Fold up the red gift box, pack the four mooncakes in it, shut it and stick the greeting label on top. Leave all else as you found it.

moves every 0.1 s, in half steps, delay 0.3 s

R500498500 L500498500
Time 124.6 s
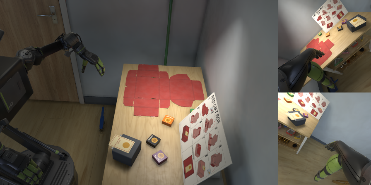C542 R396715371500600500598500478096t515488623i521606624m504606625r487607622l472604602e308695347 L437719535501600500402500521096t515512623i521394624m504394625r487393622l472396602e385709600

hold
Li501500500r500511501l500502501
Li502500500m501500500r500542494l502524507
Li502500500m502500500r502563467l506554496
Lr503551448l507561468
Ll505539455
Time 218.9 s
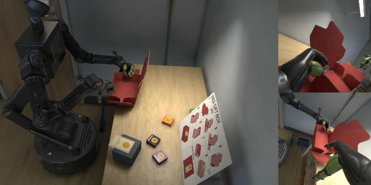C542 R453740502502600504550495586096t515488623i524606624m506606626r490540566l479539560e383721442 L487759581493515401408537512001t518457623i524442625m508441625r490460565l478461559e395764642

R458530472505514497500e432324477
R455546467507514496500e451326499
R457560455510518493500e459380511
R470576444508518492500
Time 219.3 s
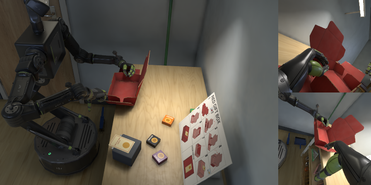C542 R444745495505600508559491581096t515488623i524606624m506606626r490540566l479539560e367703434 L487759581493515401408537512001t518457623i524442625m508441625r490460565l478461559e395764642

R485588444506512493500
R493578457505506495500
R498556470503502497500
R500530485501500498500 L497526497496500505500
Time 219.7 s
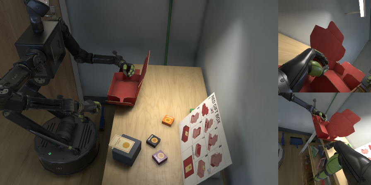C542 R436760485512598513568483572096t515488623i524606624m506606626r490540566l479539560e358677435 L486759581493515401408537512001t519457623i524442625m508440625r490460565l478461559e395764643

R501510498
hold
hold
hold
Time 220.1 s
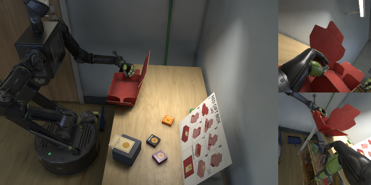C542 R435770479514598515568479570096t515488623i524606624m506606626r490540566l479539560e357684434 L486759581492514401408537513001t519457623i524442625m508440625r490460565l478461559e395764642

hold
hold
R503498503
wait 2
Rt500509502i498507497m498509499r500497496l500499495
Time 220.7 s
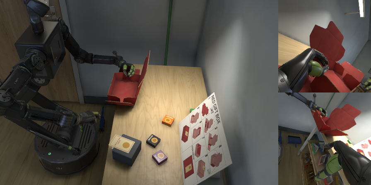C542 R435770479514598515568479570096t515488623i524606624m506606626r490540566l479539560e357684434 L486759581492514401408537513001t519457623i524442625m508440625r490460565l478461559e395764642

Rt498516502i499506497m498514496r500499495
Rt498529503i500506498m498514496r500499495
Rt498530502i501506498m499514495r500499496
Rt499526500m500512495
Rt502524498i500505497m500510495
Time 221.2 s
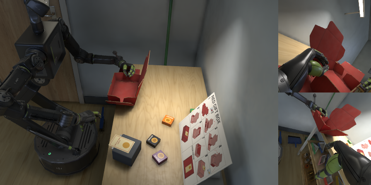C542 R435770479514598515568479570096t515496625i523610623m505614624r490538563l479538556e357684434 L486759581492514401408537513001t519457623i524442625m508440625r490460565l478461559e395764642

Rt502517498i500505497m500508496
hold
Ri501506497m500504498
Rm500504499
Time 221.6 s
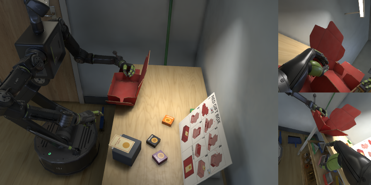C542 R435770479514598515568479570075t514533625i523614621m504631617r491537559l479538554e357684434 L486759581492514401408537513001t519457623i524442625m508440625r490460565l478461559e395764642

Ri501505497m500504499
Ri500505497m500503499
R506500500i500505497
R522498488502496499500
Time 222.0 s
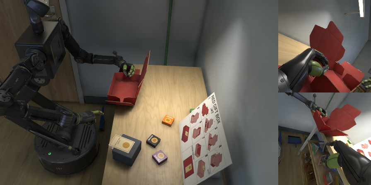C542 R435770479514598515568479570073t515540625i524619618m504637615r491537559l479538554e357684434 L486759581492514401408537513001t519457623i524442625m508440625r490460565l478461559e395764642

R543498473505490497500i500505497
R560500465505486495500i500505497
R571500470505484495500i500505496
R577496486507482496500i501505496
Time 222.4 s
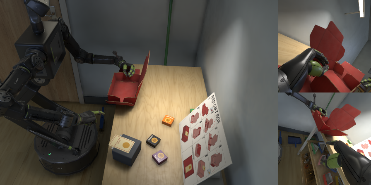C542 R437770478515598516567478571077t515540625i524624615m504640614r491537559l479538554e358686434 L486759581492514401408537513001t519457623i524442625m508440625r490460565l478461559e395764642

R577494505508480494500i501506495
R568492523510480493500i501506495
R556490537510482493500
R541488547513484491500
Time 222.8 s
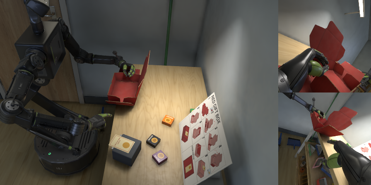C542 R451769472516596523557472577080t515540625i524629611m504640614r491537559l479538554e366698434 L486759581492514401408537513001t519457623i524442625m508440625r490460565l478461559e395764642

R529484552515486492500
R523482552514488494500
R523480552512490495500e526514511
R521480552510490494500
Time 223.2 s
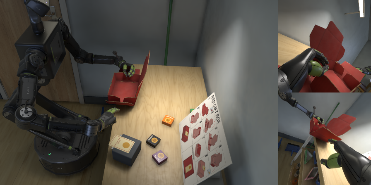C542 R464767481517592535542461582083t515540625i525635606m504640614r491537559l479538554e379712438 L487759581492514401408537513001t519457623i524442625m508440625r490460565l478461559e395764642

R518480553510490494500
R515484552509490496500
R515488552509490498500
R515492552509492498500
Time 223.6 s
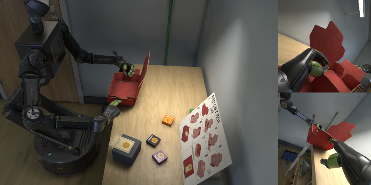C542 R468763491518588544534453581083t515540625i525635606m504640614r491537559l479538554e383715440 L487759581492514401408537513001t519457623i524442625m508440625r490460565l478461559e395764642

R514494554509492496500m501500499
R515496552507494498500m501501498
R513502549504494499500
R511506549502496499500m501503498e523510515
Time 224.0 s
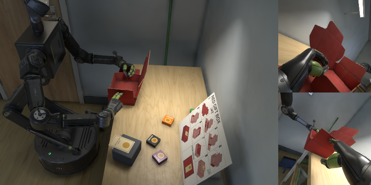C542 R471760502516584551527446580082t515540625i525635606m504639614r491537559l479538554e389719443 L487759581492514401408537513001t518457623i524442625m508440625r490460565l478461559e395764642

R510510546500496500500m500503499
R508510546m499501501
R507514543496498501500m498499502
R501516540491498502500m498496504
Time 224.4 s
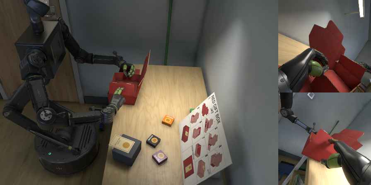C542 R474760513516582555523443579083t515540625i525635606m505640613r491537559l479538554e394723447 L487759581492514401408537513001t518457623i524442625m508440625r490460565l478461559e395764642

R499512535489498503500m499495504
R498508529489500503500m501495503
R498506520491500502500m503499500
R499504510m505502497
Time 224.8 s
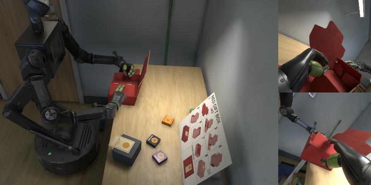C542 R475763522514583554522445580083t515540625i525635606m503641614r491537559l479538554e398725450 L486759581492514401408537513001t519457623i524442625m508440626r490460565l478461559e395764642

Rt501501499m507503496
Rm506502497
Rt502502498m504499500
Rt503503498m499495505
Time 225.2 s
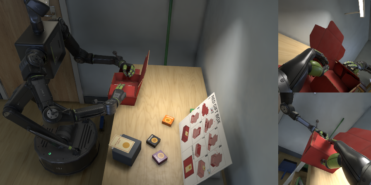C542 R474764525514586549522449583084t514539625i525635606m505641612r491537559l479538554e399724450 L486759581492514401408537513001t519457623i524442625m508441625r490460565l478461559e395764642

Ri499492506m496490507
R501502504t502505499i498494505m496488508
Rt502508499i497489508
Rt503515497i497488508
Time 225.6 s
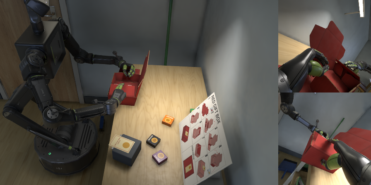C542 R474764525513586549522449583085t515538623i525635606m508642611r491537559l479538554e399724450 L486759581492514401408537513001t519457623i524442625m508441625r490460565l478461559e395764642

Rt504519494i499488507
Rt505519493i499488506m499496502
Ri500487507m499495503
Rt503513495i500487506m499496502 L498524501
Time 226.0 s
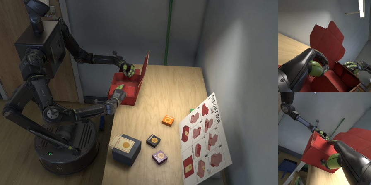C542 R474764525514586549522449583074t514540624i522625614m505633617r491537559l479538554e399724450 L486759581492514401408537513001t519457623i524442625m508441625r490460565l478461559e395764642

Rt502509497i501487506
hold
hold
hold
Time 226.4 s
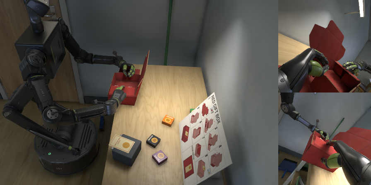C542 R474764525513586549522449583065t515544623i522618618m504628620r491537559l479538554e399724450 L486759581492514401408537513001t519457623i524442625m507441625r490460565l478461559e395764642

hold
R504498509489498503500
R507496512478496506500
R510492515469494508500
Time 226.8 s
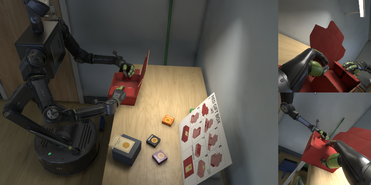C542 R474764525513586549523449583065t515541624i523614620m504627620r491537559l479538554e399724450 L486759581492514401408537513001t519457623i524442625m507441625r490460565l478461559e395764642

R512492518462494508500e549452512
R512492518462494510500
R512492516462494508500
R511494513469496506500
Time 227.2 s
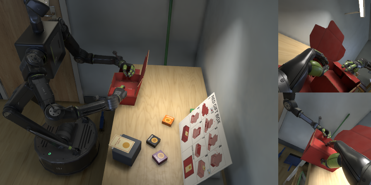C542 R475763525509593537522462590063t516541624i523611621m504627620r491537559l479538554e404720451 L486759581492514401408537513001t519457623i524442625m507441625r490460565l478461559e395764642

R509496511478498504500t498500499
R506498510t497499499
R504500507493500502500t495497499
Rt495500499
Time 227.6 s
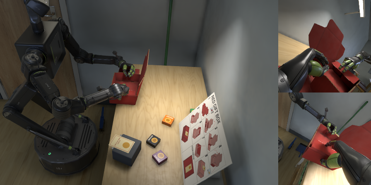C542 R477762526503599513521487597065t516539625i523611621m504627620r491537559l479538554e413711454 L486759581492514401408537513001t519457623i524442625m507441625r490460565l478461559e395764642

Rt497505498
R502502501t500510497i498495502m500494502
Rt504514496i498487503m500486505
Rt508518495m500486505
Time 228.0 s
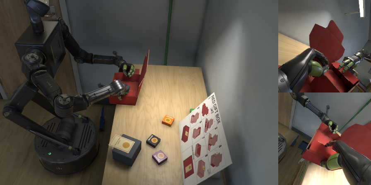C542 R477761527501600508520492598069t512533625i523609622m504627620r491537559l479538554e415710456 L486759581492514401408537513001t519458623i524442625m507441625r490460565l478461559e395764642

Rt511522493m500486504 L498524499
Rt512523492m500486503
Rt511523492m500486503
Rt509523491m500486502
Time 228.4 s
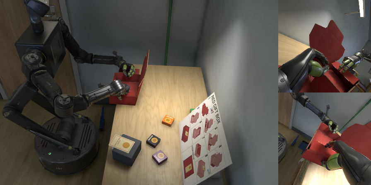C542 R477761527501600507520492598059t513536624i522605623m504615624r491537559l479538554e415710456 L486759581492514401408537513001t519458623i524442625m507441625r490460565l478461559e395764642

Rt505521492m499486502
hold
hold
R500502506489502501500
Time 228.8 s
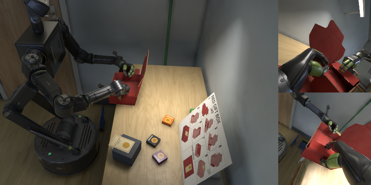C542 R477761526502600508520492598052t518539625i522602624m504608626r491537559l479538554e415710456 L486759581492514401408537513001t519458623i524442625m507441625r490460565l478461559e395764642

R500502508479502502500
R501502511468502502500t496501499
R499504512464502502500t493501498
R499510510460502503500t490500498i499496501m499490502
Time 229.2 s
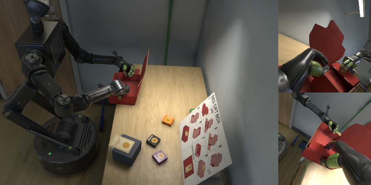C542 R477761526502600503520496598051t518538625i522601624m504607626r491537559l479538554e417708457 L486759581492514401408537513001t519458623i524442625m507441625r490460565l478461559e395764642

R501516504457502505500t491504497i500499500m500493502
R500520500457504505500t495511497i500496501m500493502
R501526496455504504500t501518496i499494501m500493502
R502532494455504506500e538480550
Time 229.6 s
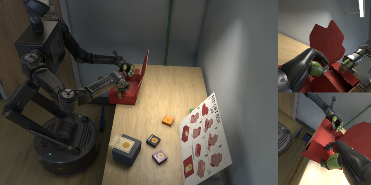C542 R477759528503599484521515597053t512532625i521597625m503603626r491537559l479538554e421704460 L486759581492514401408537513001t519458623i524442625m507441625r490460565l478461559e395764642

R501536490455506506500t513516497e539482554
R502540486459506505500t517519496
R502544480465506507500t520523495
R501548473473506507500t519523494
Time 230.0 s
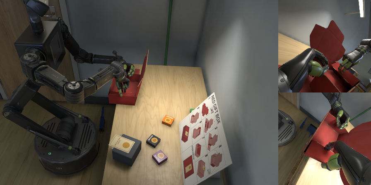C542 R477757530503592460523538589054t507529626i522595625m504601625r491537559l479538554e430697470 L486759582492514401408537513001t519457623i524442625m507441625r490460565l478461559e395764642

R500548471t516524493
Rt514521494
hold
hold
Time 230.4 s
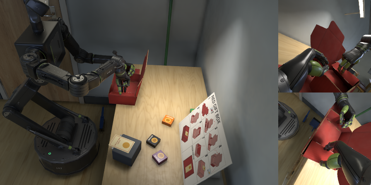C542 R478756532503586450524548584048t516533626i522593625m505598626r491537559l479538554e432695474 L486759582492514401408537513001t519457623i524442625m507441625r490460565l478461559e395764642

Rt498507497i501495500m501497499r499503507l500501505
hold
Ri501494500m501496499
Ri501492501m501495500r500501502
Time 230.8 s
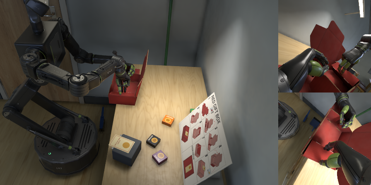C542 R478756531503586449523549584047t517534627i522593625m505599626r491537559l479538555e432695474 L486759582492514401408537513001t519457623i524442625m507441625r490460565l478461559e395764642

Rt500506498i501491501m501494500
Rt500506498m500494501
Rt500506498i501491501
Rt500505498i501491501m500494500
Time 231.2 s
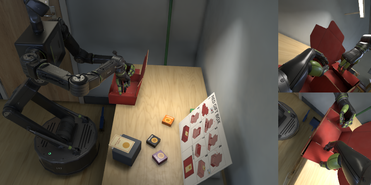C542 R478756532502586449525549584048t515531626i523591624m506596625r490540566l478539559e433695474 L486759582492514401408537513001t519457623i524442625m507441625r490460565l478461559e395764642

Rt500504498
Rm500494501
Rt500501499i501497502m500494501
Rt500500499
hold
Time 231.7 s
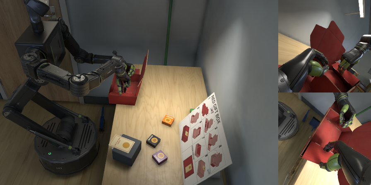C542 R478757532502586450525548584048t515527625i523589624m506591625r490540566l478539559e433695474 L486759582492514401408537512001t519457623i524442625m507441625r490460565l478461559e395764642

Rt500499499i501497501
Rt500498500
Rt500497500
Rm500499500
Rt501508498i500492501m500494500r500500499l501500499
Rt502521494i500485501m500488499r500500497l501500497
Rt504530489i500480500m500483498
Rt505530490r500500497
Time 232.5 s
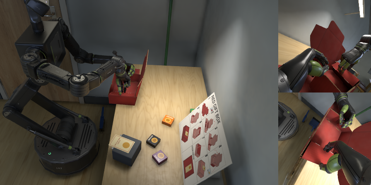C542 R478757532503586450525548584050t514525624i523589624m506591625r490540566l478539559e432696474 L486759582492514401408537512001t519457623i524442625m507441625r490460565l478461559e395764642

Rt505526491r500500497l501500498
Rm500499500l501501498
R501534488r500500497l500501498
Rr500500497l500500498
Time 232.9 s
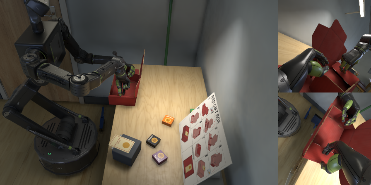C542 R477758529501583444525554580027t513531622i523572625m506574623r490540563l479539557e433695475 L486760581492514401408536513003t518459623i524442625m507440626r490460565l478461559e395764642

Rl500500498
Rr500501497l500501498
Rl500501498
hold
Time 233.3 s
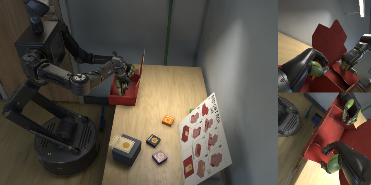C542 R477758529501582443525555579025t513532622i523570625m506574623r490540559l479540554e433695476 L486760581492514401408536513003t518459623i524442625m507440626r490460565l478461559e395764642

R501534488r500501499l500501499
hold
Rr499501499
Rr499501499
Rr500502499
hold
Rr500501500
hold
R501536488
hold
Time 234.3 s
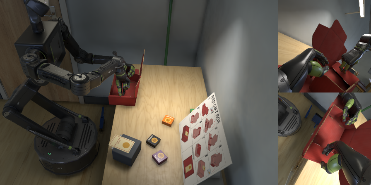C542 R477758529501582442525556579025t513531622i523570624m506574623r490543556l478542551e433695476 L486760581492514401408536513003t518459623i524442625m507440626r490460565l478461559e395764642

R501534488508500502500
R501534488510498503500i499499500
R502534486514498502500
R502532486518498503500
R502534486522498504500
R502534486526498503500
R502536486528498504500
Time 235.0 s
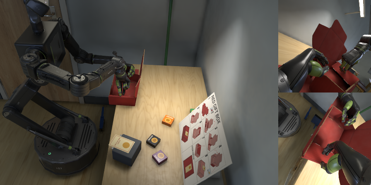C542 R477758529502584446525552582026t513531622i522569624m506574623r490543556l478542551e432695474 L486760581492514401408536513003t518459623i524442625m507440626r490460565l478461559e395764642

R501538488529498506500
R502540486531498507500
R502542486529498506500
R501546490523498506500
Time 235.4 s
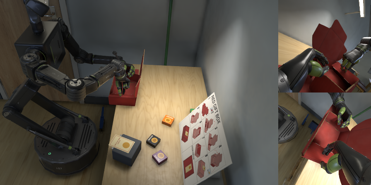C542 R477757529502591459523539589024t514532622i522569625m506574623r490543556l478542551e429698469 L486760581492514401408536513003t518459623i524442625m507440626r490460565l478461559e395764642

R499546496515498506500t502517495i500501500m500501501
R506502502496500501500t501510498i501504500m500504501 L506504502500500500500
Rt501504501i501506501m500506502r500499501l500500501
R505506505501500498500t500496502i501508501m500508501r500499502l501499502
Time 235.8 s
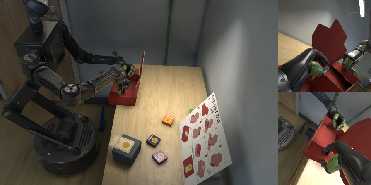C542 R478756528501597476521524595020t516537619i522569625m506574623r490543556l478542551e424701463 L486760581492514401408536513003t518459623i524442625m507440626r490460565l478461559e395764642

Rt499499502i501500500m500500501r500499503
Rt499500502i500498500m500498500r500499503l501499503
Rr500499503
R499510498r500499503l500499502
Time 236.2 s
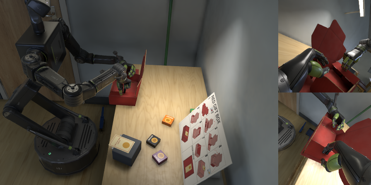C542 R479755528501596474521526594024t517539620i523575625m506580625r490542557l478541552e425700464 L487760581492515401408537513008t517464624i524442625m507440626r490460565l478461559e395764642

Rt500502500
Rt500501500m500499500l500500501
Rt500494501i500502500m500500499r500500502l501500502
Rt499482502i500504500m500501500l500500502 L498506499499500504500
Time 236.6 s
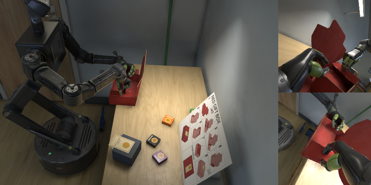C542 R479755529501597474521525594023t516538622i523574625m506578625r490541561l479540555e425700464 L487760581492515401408537513007t517464624i524442625m507440626r490460565l478461559e395764642

R499512498t499477502i501506500m500502500r500499503
R498510499500498500500t500479501i501506500m500502501r500500502l500500502 L498506499499498504500
Rt500479501i501505500r500500502 L498506499499498504500
R498508493t501480501i500504500 L496506499501498504500
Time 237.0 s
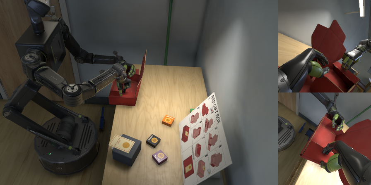C542 R479755529501597474521525595031t515531623i523575625m506578625r490541563l479540557e425700464 L487760581491515401408536514007t517464624i524442625m507440626r490460565l478461559e395764642

R499504496t500490500 L497506497501500504500
R500500500500498500500t500502500i500500501l500499501 L496506499498500506500
R499500502t500505500i500499500
R499500502t500505501m500499500
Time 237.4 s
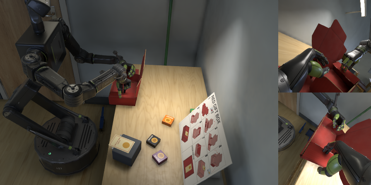C542 R479756529501597474520525595058t515508624i524581625m506581625r490541566l478540559e425701464 L487760581491515402407535514007t517463624i524442625m507440626r490460565l478461559e395764643

R499500504m500499500 L498506499499498504500
R501500504498498499500
Rt500501500 L498508501501500504500
R499500502
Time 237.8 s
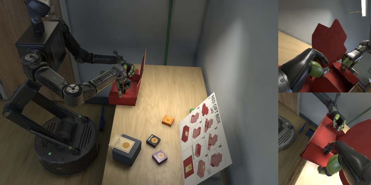C542 R479757529502597474519525595052t515513624i524580625m506580625r490541566l478539560e425701464 L487760581491514401407534513007t517463624i524442625m507440626r490460565l478461559e395764643

R499504502498500501500 L496508501499500504500
R499508502496500501500m500501500
R499510502494500500500 L498508499499498504500
R498510501492500500500
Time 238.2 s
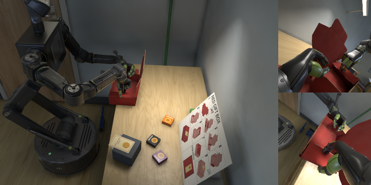C542 R479757530502596474518526595050t515514625i524580625m506579625r490541566l478539560e426701465 L486760581491515402407533514007t517464624i524442625m507440626r490460565l478461559e395764644

R498510501492500500500m500501501
R498510501493500502500m500501501
R499510502m500502501
R500506500498500501500
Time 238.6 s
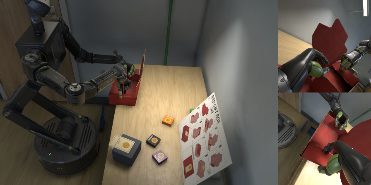C542 R479759530502595469518531593051t515514625i524580625m506579625r490541566l478539560e427701467 L486760581491515401406532513007t517463624i524442625m507440626r490460565l478461559e395764644

hold
R498500499
hold
hold
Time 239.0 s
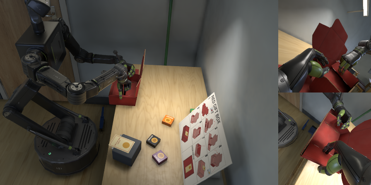C542 R479761530500594466518533593051t515514625i524580625m506580626r490541566l478539560e428701468 L486760581491515401406532513007t517463624i524442625m507440626r490460565l478461559e395764644

R500504500496500499500t500505500i500495500m500495500
R500508500492500500500
R502510501487500501500t499500500m500494500
R502512501487502501500t500501499i500501500m500499499
R502512501488502499500t500513498i499495499m500494498r500500499l501501499
